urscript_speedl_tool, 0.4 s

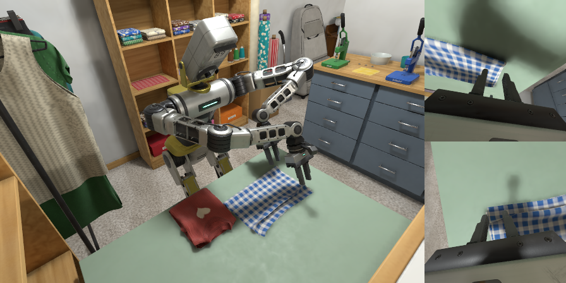R 320 680 681, 25 89 -38, -79 -4 -61, 31. L 229 683 810, 27 87 -40, 79 3 61, 33. Base. Camera 1523, -4 57 82, 100 7 0

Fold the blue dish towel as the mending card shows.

speedl(in_tool([-0.014, -0.024, 0.073, 0.04, 0.00, 0.01]), a=5) # right
rq_move(190) # right
speedl(in_tool([0.005, 0.006, 0.071, -0.03, 0.00, 0.03]), a=5) # left
rq_move(186) # left
set_base([0.000, 0.000, 0.000])
